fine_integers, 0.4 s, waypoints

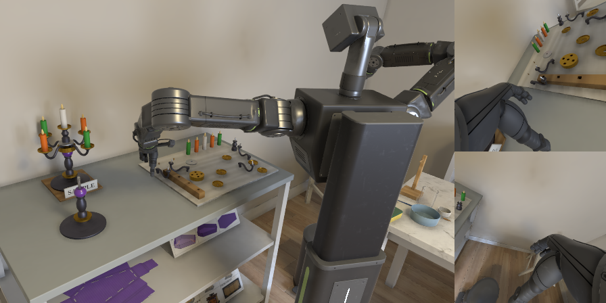R 483 -300 1184, 0 0 -100, 100 0 0, 81, tips 13 -10 103, 18 89 104, 3 90 105, -11 90 102, -24 88 86. L 334 536 940, -7 0 -100, -99 8 7, 73, tips 13 4 105, 20 -82 106, 5 -82 105, -9 -34 55, -18 -33 50. Base. Camera -803 594 1543, 87 -25 -42, -24 -97 9
48255,-30003,118401,-22210,-22207,35,8060,1254,-1035,10329,1775,8898,10427,331,8962,10528,-1055,8990,10218,-2367,8784,8576,33381,53622,94033,20983,-22695,-684,7304,1256,386,10467,1966,-8184,10555,479,-8172,10514,-860,-3433,5496,-1811,-3292,4992,0,0,0

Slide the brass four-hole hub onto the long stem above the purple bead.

48258,-30007,118398,-22211,-22211,29,8060,1252,-1034,10329,1776,8898,10428,330,8961,10528,-1056,8989,10218,-2368,8783,8577,42854,38469,88373,19782,-24337,-78,7308,1262,378,10470,1963,-8202,10551,474,-8190,10514,-861,-3336,5581,-1745,-3305,4918,-10,-29,-1
